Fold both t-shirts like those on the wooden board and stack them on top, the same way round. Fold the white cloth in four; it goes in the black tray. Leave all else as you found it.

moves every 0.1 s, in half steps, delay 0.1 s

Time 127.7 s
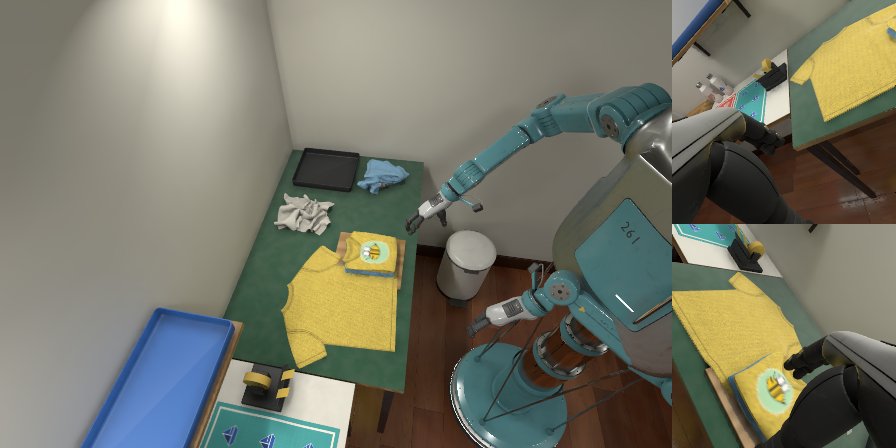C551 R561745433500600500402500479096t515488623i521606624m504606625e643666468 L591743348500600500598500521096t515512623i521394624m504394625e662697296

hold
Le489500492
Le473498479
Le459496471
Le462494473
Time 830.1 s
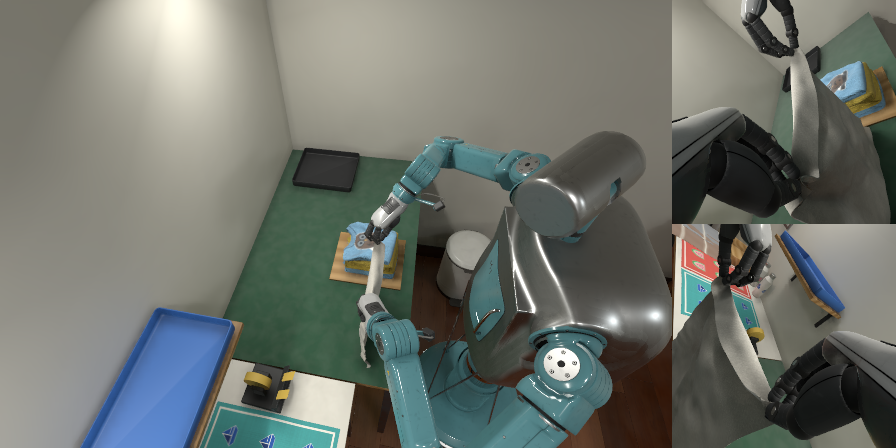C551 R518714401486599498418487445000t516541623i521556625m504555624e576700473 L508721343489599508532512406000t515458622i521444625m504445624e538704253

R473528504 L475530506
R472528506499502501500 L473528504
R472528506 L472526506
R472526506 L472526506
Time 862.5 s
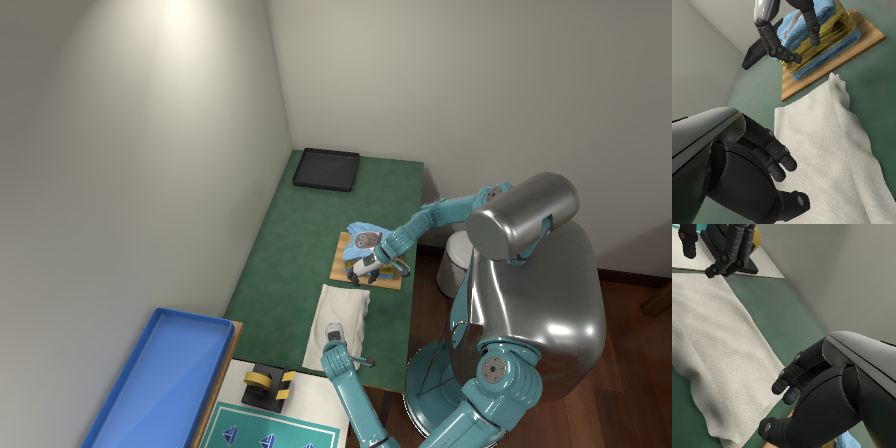C551 R508775401497600500401497487026t515526624i521567625m504567625e575757458 L486779350499600506520507402023t515472625i521434626m504434625e525739261

R505502458500492500500 L522500452500490500500 B510497478
R504502459499492499500 L520500452500490500500 B509498479
R504500462499492499500 L518500453500492500500 B509498480
R504498462500490500500 L517500457500492500500 B508498481
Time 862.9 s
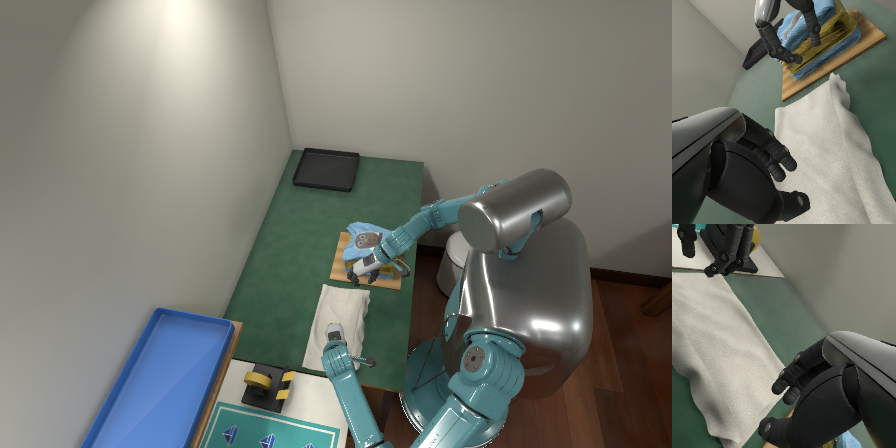C551 R508775401497600500401497487026t515526624i521567625m504567625e575758457 L486778350498600507520507402023t515472625i521434626m504434625e521735259

R501500467500492500500 L515500462499492499500 B508498482
R503500472500494500500 L514500466499494499500 B507498485
R501500476500496500500 L511500472500496500500 B505498488
R501500482499496501500 L508500480 B504499491
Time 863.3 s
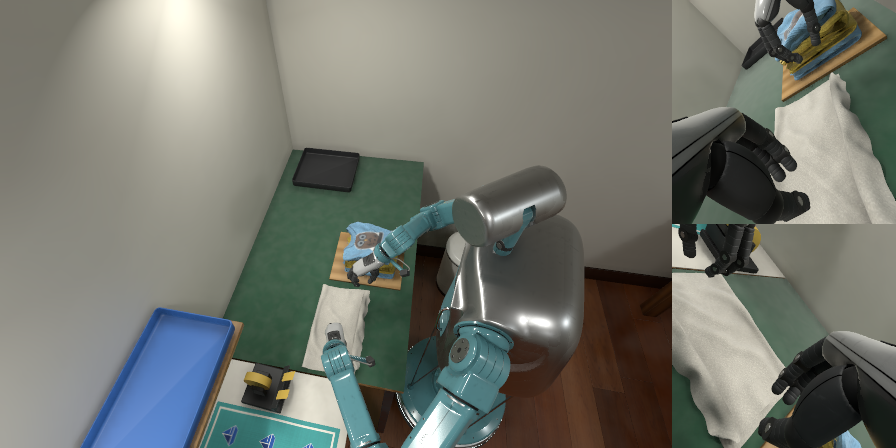C551 R508775401497600500401497487026t515526624i521567625m504567625e574759457 L486778350499600506520506402023t515472625i521434626m504434625e517730258

R501500487 L506500486500498500500 B503500494
R500502494500498500500 L501500493 B501500497
R500500497
L503500500
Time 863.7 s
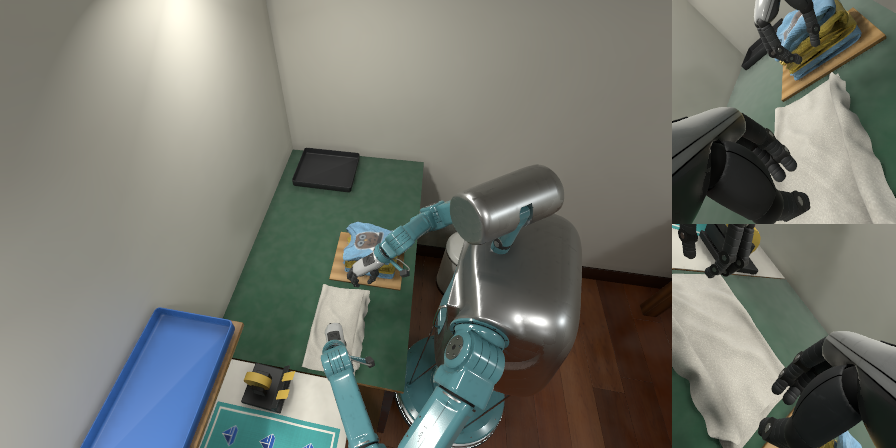C551 R508775401497600500401497487026t515526624i521567625m504567625e575759457 L486778350498600506520506402023t515472625i521434626m504434625e516727257

hold
hold
hold
L496498513
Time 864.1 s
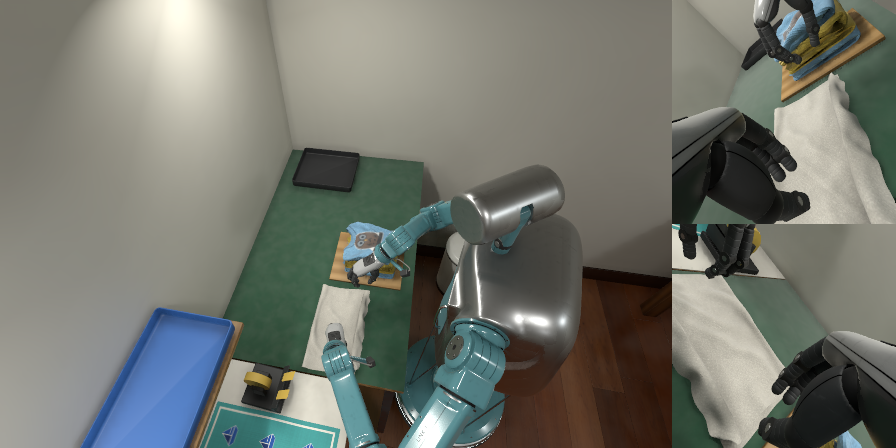C551 R508775401497600500401497487026t515526624i521567625m504567625e575759457 L486778350498600506520506402023t515472625i521434626m504434625e516727257

R503502500500498500500 L490494527497502500500t500501500m500499500
R503506500500496500500 L485494541493504499500
R503508503499496501500 L482492552493504499500i500499500
R503508503499496501500 L481494557493504499500
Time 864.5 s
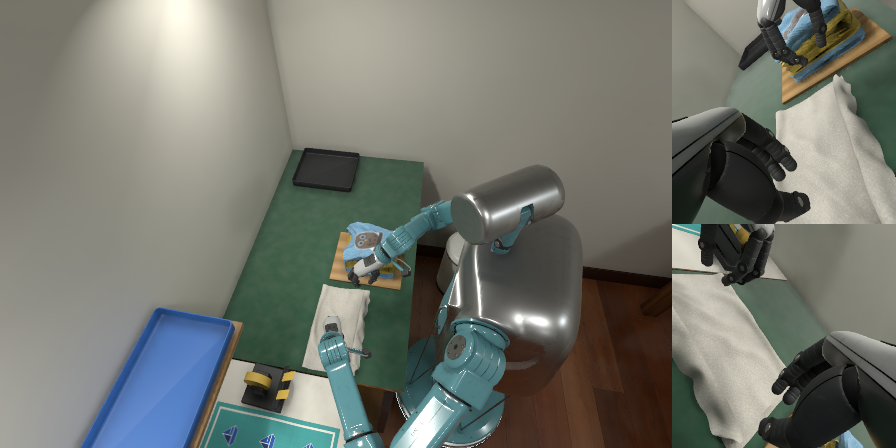C551 R508776401497600499401497485026t515526624i521567625m504567625e575759457 L484778356499600503518503402024t515473625i521434626m504433625e513731262

R503506503 L483496557493504499500
R503508500501496501500 L483496557493502499500
R501508501501496501500 L485496555492502500500t500501500m500499500
R501508501499496501500 L486498557492504500500
